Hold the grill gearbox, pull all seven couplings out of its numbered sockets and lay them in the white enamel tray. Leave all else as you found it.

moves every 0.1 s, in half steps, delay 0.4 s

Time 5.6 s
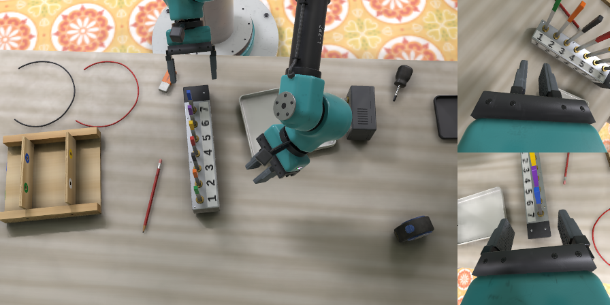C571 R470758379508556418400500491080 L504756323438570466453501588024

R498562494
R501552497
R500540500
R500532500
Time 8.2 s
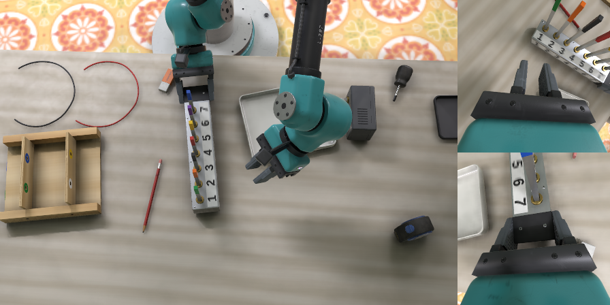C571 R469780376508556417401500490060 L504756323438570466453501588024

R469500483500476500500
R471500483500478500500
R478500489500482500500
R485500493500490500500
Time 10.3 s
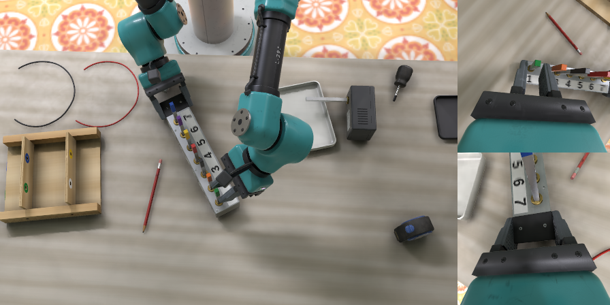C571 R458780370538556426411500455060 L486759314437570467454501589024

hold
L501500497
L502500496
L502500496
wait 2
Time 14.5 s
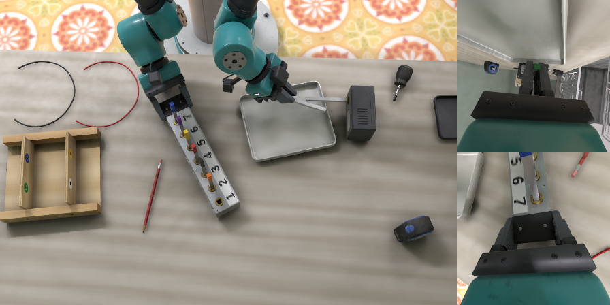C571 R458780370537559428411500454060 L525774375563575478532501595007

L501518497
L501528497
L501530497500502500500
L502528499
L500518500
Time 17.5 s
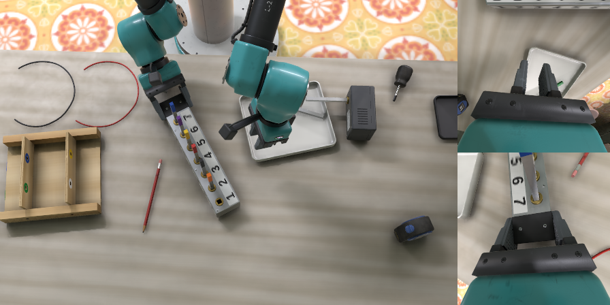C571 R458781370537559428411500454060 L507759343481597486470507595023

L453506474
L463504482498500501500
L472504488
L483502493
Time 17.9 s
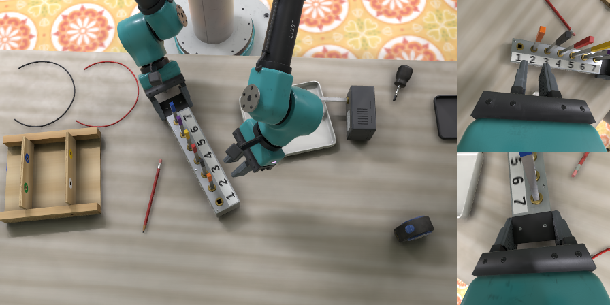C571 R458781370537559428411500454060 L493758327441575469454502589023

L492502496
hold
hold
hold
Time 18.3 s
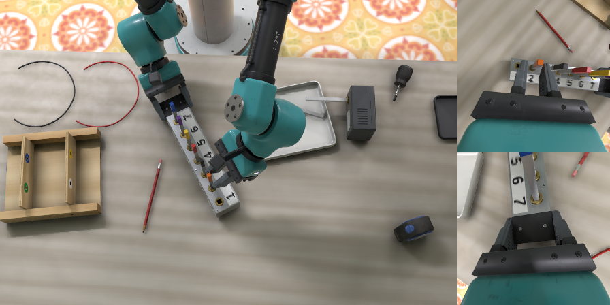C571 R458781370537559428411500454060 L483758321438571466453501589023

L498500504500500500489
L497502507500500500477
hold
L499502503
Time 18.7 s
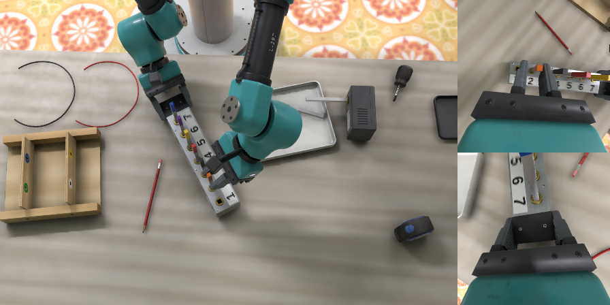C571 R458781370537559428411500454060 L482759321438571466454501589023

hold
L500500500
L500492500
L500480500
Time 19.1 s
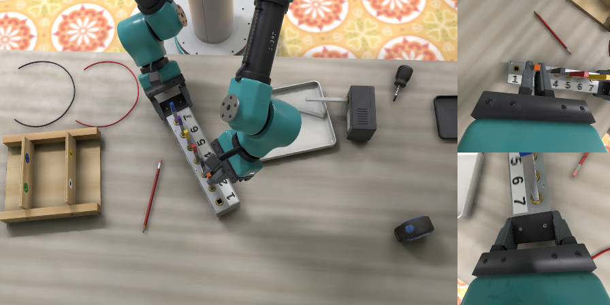C571 R458781370537559428411500454060 L481759321438571466453501588008

L500460500
L503446501
L514444510502500499500
L527456525504502492500
L545478547510508472500
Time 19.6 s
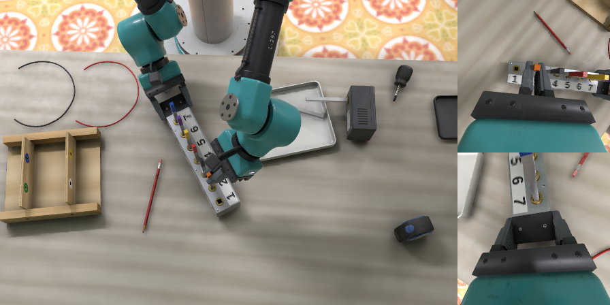C571 R458781370537559428411500454060 L481758322438571466454501589007

L558502567515514448500
L564520575518518431500
L564528575517522423500
L566534574515524419500
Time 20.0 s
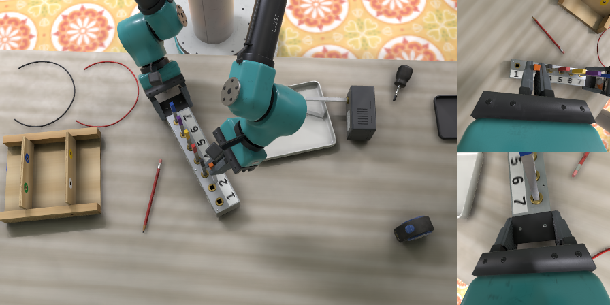C571 R458781370537559428411500454060 L484746324440573467454501589007

L563536570513528420500
L562540569510532420500
L558542567508534424500
L556544563506540428500
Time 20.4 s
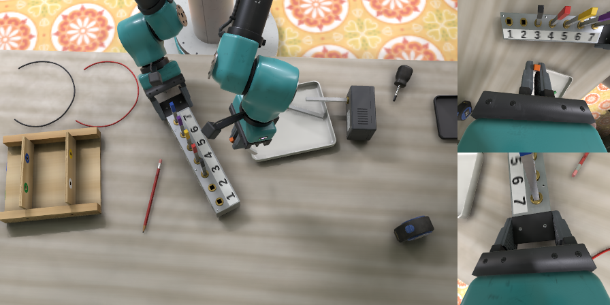C571 R458781370537559429411500454060 L498749340477596483469509595007

L554548560504544432500
L542552551504538449500
L530552540504528468500
L520546525505516482500
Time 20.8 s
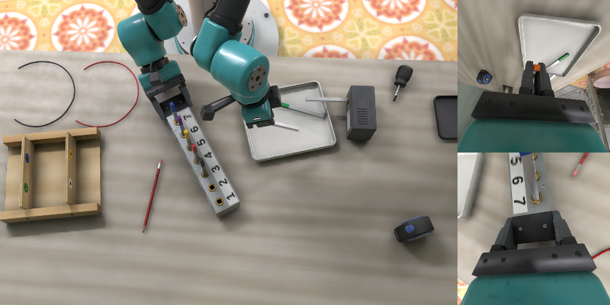C571 R458781370537559429411500454060 L510756353525596489495513599007

L511534512503506493500
L503520505
L501506502502500499500
hold
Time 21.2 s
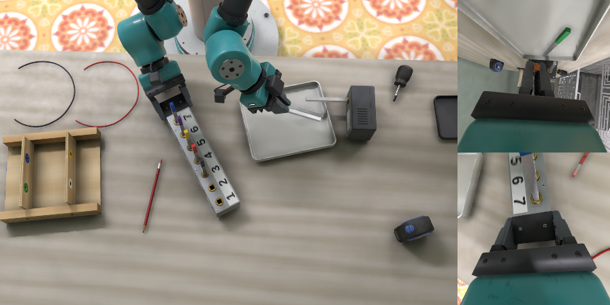C571 R458781370537559429411500454060 L521768366560577478530504595007

hold
L497508499
L497520499500498500500
L497530499
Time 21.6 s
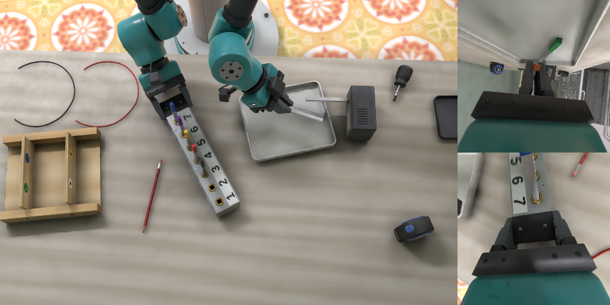C571 R458781370537559428411500454060 L522773368562575477533501594007

L497534499502498499500
L498530501
L498520501
L498510501
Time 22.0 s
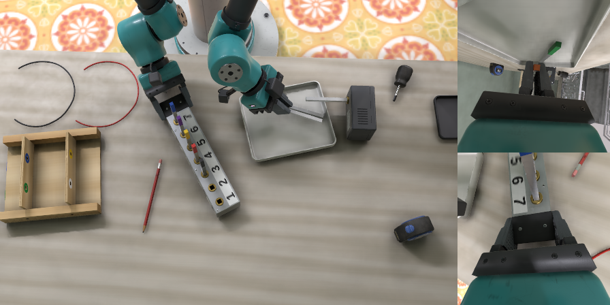C571 R458781370537559428411500454060 L522775368563575478532501595007

hold
hold
L500502500500500500510
L500502500500500500507
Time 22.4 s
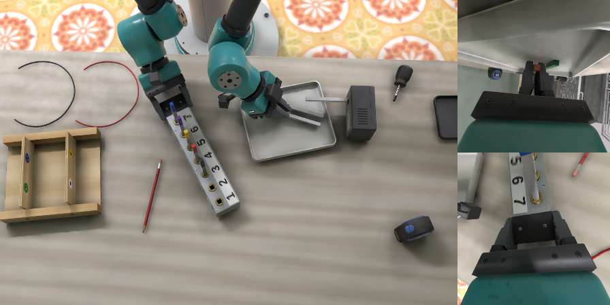C571 R458781370537559428411500454060 L522781368563575479531500595007

hold
hold
L500494500
L500482500
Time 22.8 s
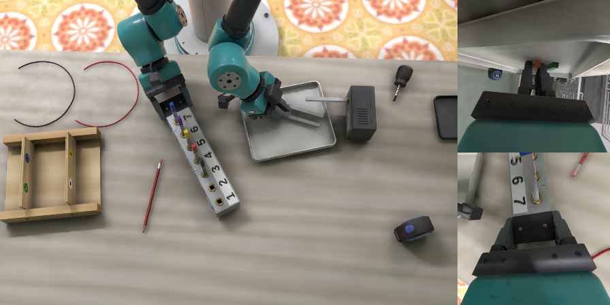C571 R458781370537559428411500454060 L522782368563575479531500595014

L498464497499496506500
L494446492499488516500
L486438483500476532500
L475442471503466549500
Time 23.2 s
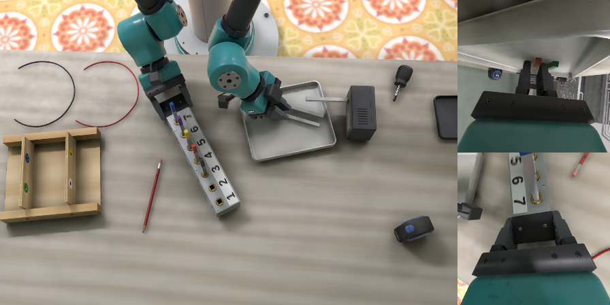C571 R458781370537559428411500454060 L522781368563575479531500595014

L464452462502462562509
L455462453497462570500
L450470445492466573500
L445478441491470574500
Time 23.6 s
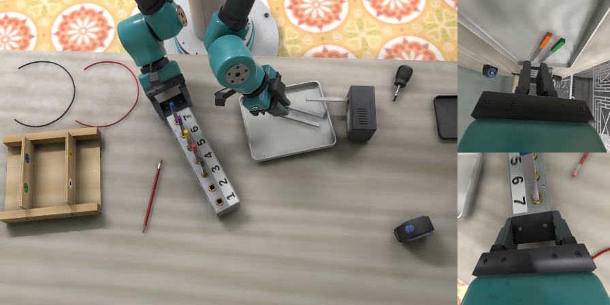C571 R458781370537559428411500454060 L520771366555582484522504598014

L441482439489470576500
L440488442488472574500
L439492443486474571500
L433496442485474569500
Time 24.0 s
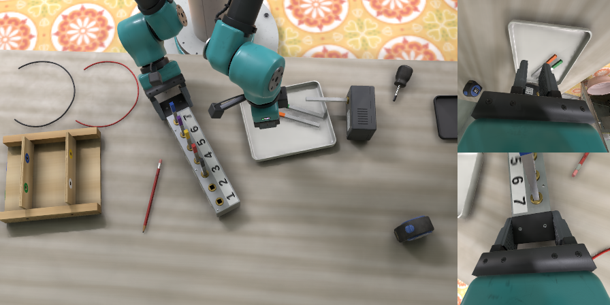C571 R458781370537559428411500454060 L509761354504600492487509599023

L435500448487478558500
L439504457490486538500
L443506467493494522500
L454506476
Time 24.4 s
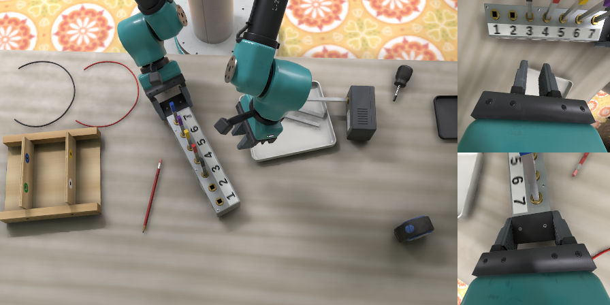C571 R458781370537559428411500454060 L497758343460589480466505594023

L463504482
L472502488
L483502493
hold
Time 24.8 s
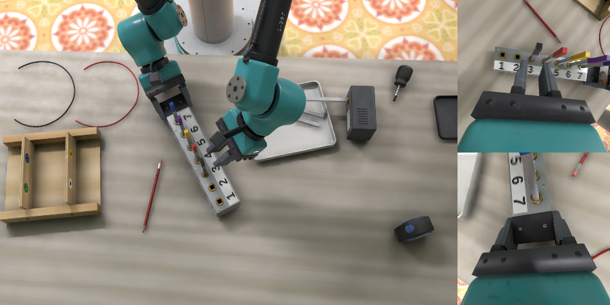C571 R458781370537559429411500454060 L482758332437571468454500589023

hold
L500502500
hold
hold
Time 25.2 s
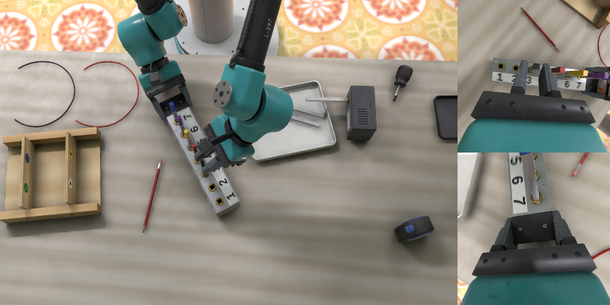C571 R458781370537559429411500454060 L477758330437571468454500589023

L500500500500500500477
hold
hold
hold
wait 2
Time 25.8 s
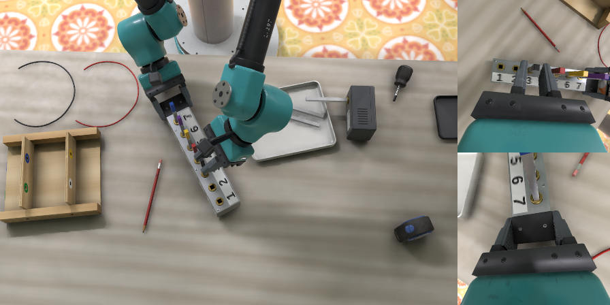C571 R458781370537559429411500454060 L477759330437571468454500589021

hold
L500492500
L500482500
L500466500
L501452502
L509446506500500500500
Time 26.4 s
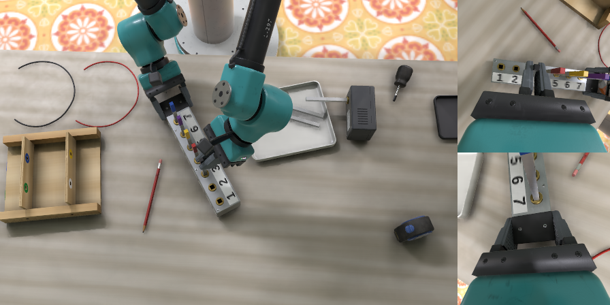C571 R458781370537559429411500454060 L477759330437571468454500589007

L519450514502500496500
L540470530506508477500
L560496548509516453500
L570520556512522436500
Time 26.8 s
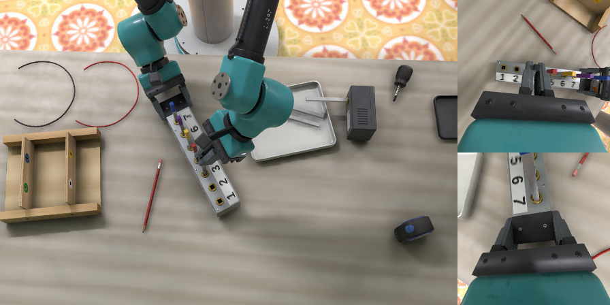C571 R458781370537559429411500454059 L477752330437571468454500589007

L572530555513526428500
L568536553513526423500
L565538552511526422500
L563540549510528423500
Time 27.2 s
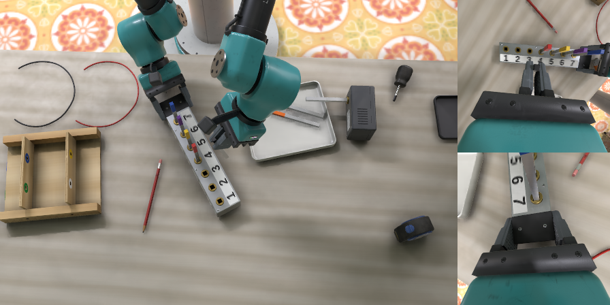C571 R458781370537559429411500454060 L488746338454585475462506592007

L562542544508532424500
L561546543506536425500
L557550541504538429500
L547552533502534440500
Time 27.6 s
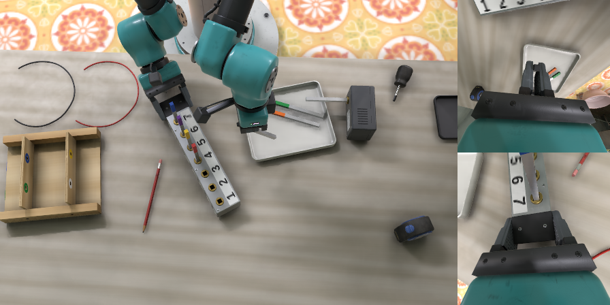C571 R458781370537559429411500454060 L503754349504599488487512598007

L535554527503528454500
L523544518503518473500
L511536509505508489500
L504518502
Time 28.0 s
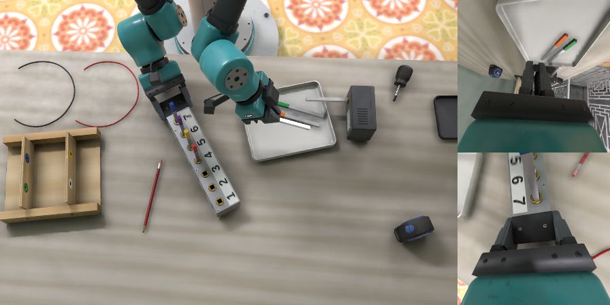C571 R458781370537559429411500454060 L515764358551584484520507598007

L501508502
hold
hold
L500510500
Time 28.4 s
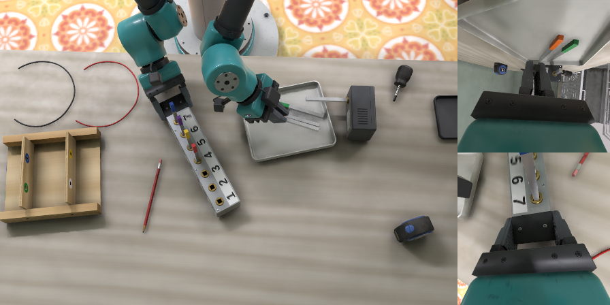C571 R458781370537559429411500454060 L520773362562575479531500595007

L500520500
L500530500
L499532498
L500528500
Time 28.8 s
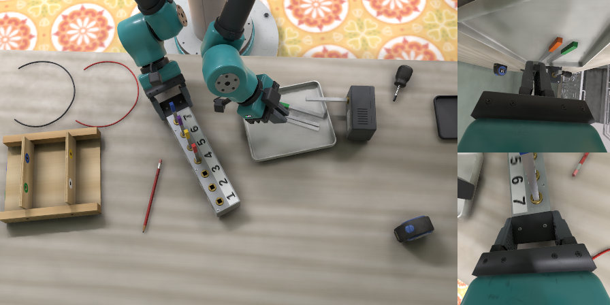C571 R458781370537559429411500454060 L520773362562575479531500595007

L500520500
L500510500
hold
L500500500
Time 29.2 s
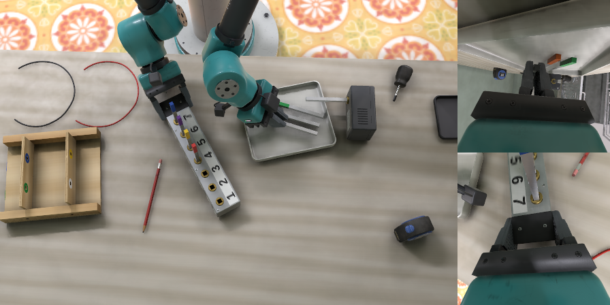C571 R458781370537559429411500454060 L520780362562575480531500595007

hold
L500500500500500500510
L500500500500500500507
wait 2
L500498500
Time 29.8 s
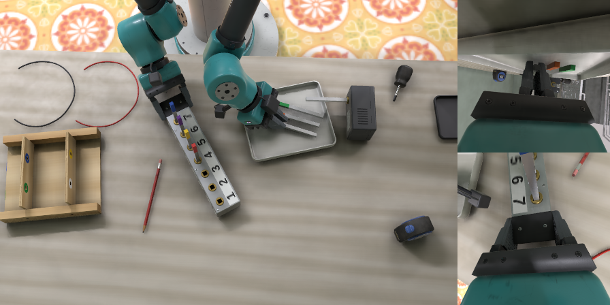C571 R458781370537559429411500454060 L520782362562575480531500595007

L500488500
L499474498498500501500
L496458498499492513500
L491446497501482526500
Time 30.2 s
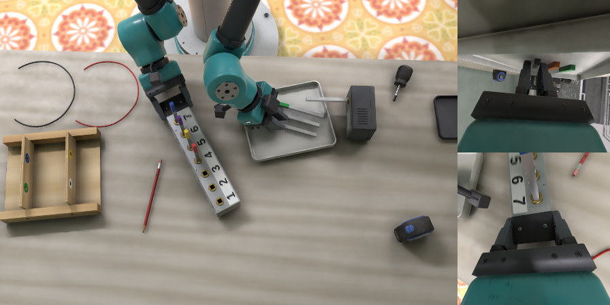C571 R458781370537559429411500454060 L520782362562575480531500595014

L478442493502474545500
L466448489503468561500
L456456482500466570500
L446464474497468573509
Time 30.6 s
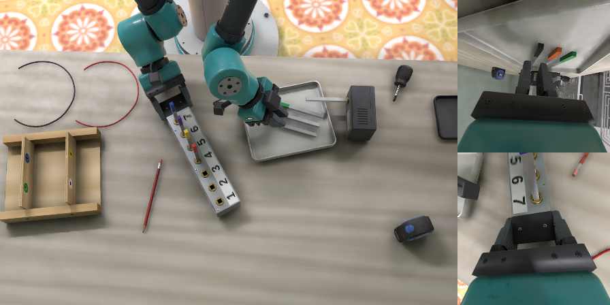C571 R458781370537559429411500454060 L519775361558580482527502596014

L438470467494470575500
L434476465491472574500
L433484463490472573500
L432490462490472570500
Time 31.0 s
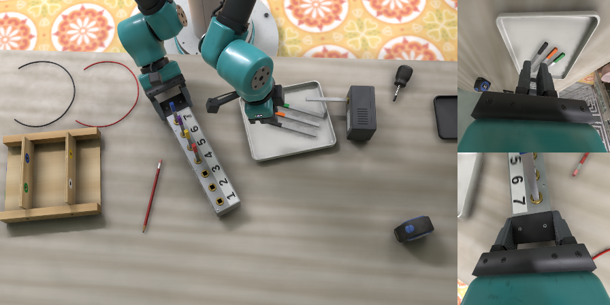C571 R458781370537559429411500454060 L511764358519598492501508600016

L434494461488470567500
L435498462489470561500
L439502464493478546500
L444504468494488526500
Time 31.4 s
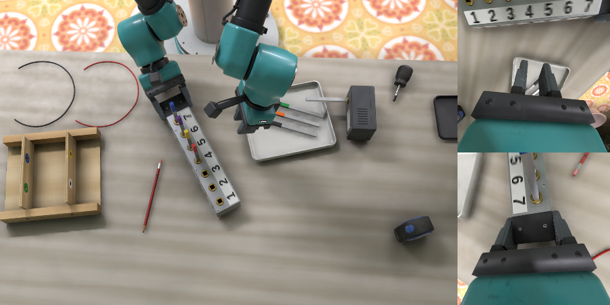C571 R458781370537559429411500454060 L496759351467593484474508596023

L451506475496496512500
L458506478
L470504484
L478500489
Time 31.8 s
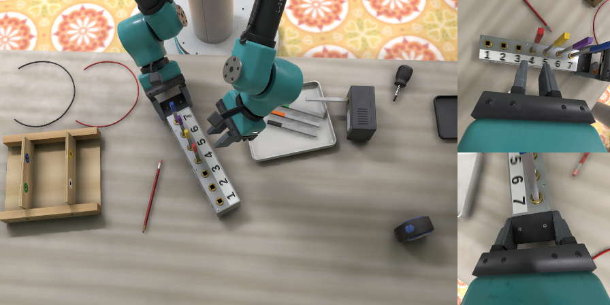C571 R458781370537559429411500454060 L484758343440574470455501589023

L488502494
hold
L500500500
hold
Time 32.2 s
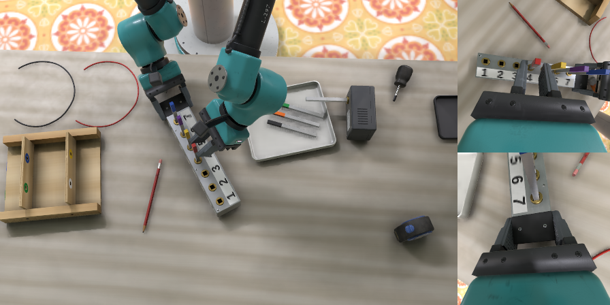C571 R458781370537559429411500454060 L474759338437570467454500589023

L500500500500500500477
hold
hold
hold
hold
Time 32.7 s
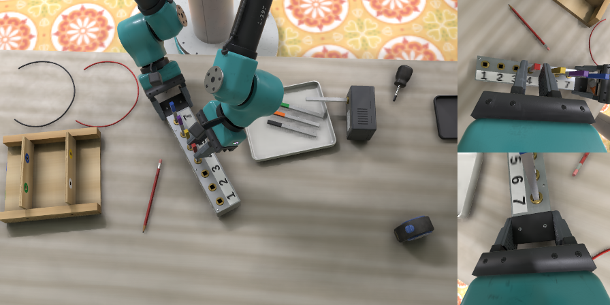C571 R458781370537559429411500454060 L473759338437570467454500589023

L500492500
L500482500
L500466500
L503452501500500500500
L511446505
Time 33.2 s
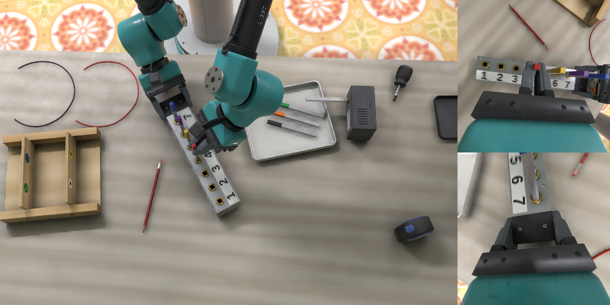C571 R458781370537559429411500454060 L473759338437570467454500589007

L520450511501500494500
L541470520503510476500
L562498530505520455500
L573520535510526440500
